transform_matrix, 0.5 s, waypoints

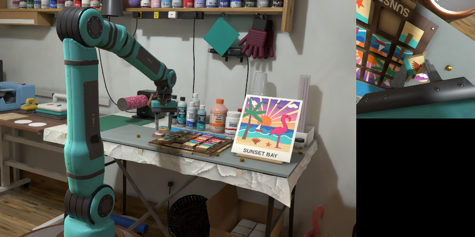R 498 195 81, 2 2 -100, -91 41 -2, 47. Camera -438 -1140 440, 59 78 -19, 80 -60 5
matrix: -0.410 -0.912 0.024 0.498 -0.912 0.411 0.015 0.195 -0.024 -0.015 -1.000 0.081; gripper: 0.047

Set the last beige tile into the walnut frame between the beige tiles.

matrix: 0.359 -0.933 -0.001 0.493 -0.933 -0.359 0.003 0.085 -0.003 0.000 -1.000 0.072; gripper: 0.038
